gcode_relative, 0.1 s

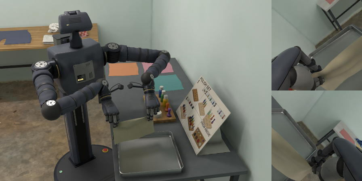R 460 -14 170, 17 -6 -98, 97 -16 18, 0, tips 11 40 123, 24 45 124, 4 53 123, -10 43 56, -22 42 51. L 520 174 165, 16 -5 -98, -88 45 -17, 0, tips 17 -35 124, 23 -49 125, 8 -47 126, -10 -43 56, -22 -42 51. Base. Camera 1489 -616 1070, -70 50 -50, 59 81 -1

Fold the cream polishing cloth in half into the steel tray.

T1 G91 G1 X10.2 Y3.2 Z0.5 A-0.1 B0.2 C-0.9 S0.0
T1 M100 (thumb) -0.8 -1.1 0.2
T1 M100 (index) 0.0 1.3 -0.2
T1 M100 (middle) -0.3 1.0 0.1
T2 G91 G1 X13.0 Y2.1 Z-0.2 A0.0 B-0.1 C-1.1 S0.0
